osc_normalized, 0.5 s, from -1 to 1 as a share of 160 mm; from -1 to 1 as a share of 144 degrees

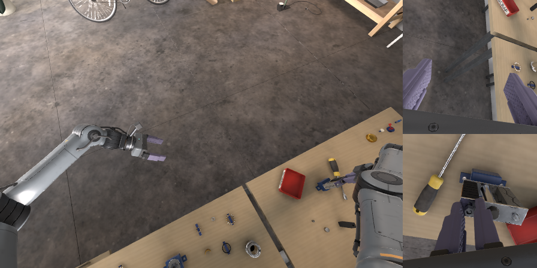R 312 -728 148, 0 0 -100, -71 70 0, 16. L 462 171 260, -4 -80 -59, -89 -24 38, 94. Base. Camera 219 -2 972, 40 -2 -92, -4 -100 0

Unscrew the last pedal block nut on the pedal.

[-0.001, -0.001, 0.005, 0.000, 0.002, 0.000, 1.00, 0.000, 0.000, 0.000, 0.000, 0.000, 0.000, -1.00, 0.000, 0.000, 0.000]
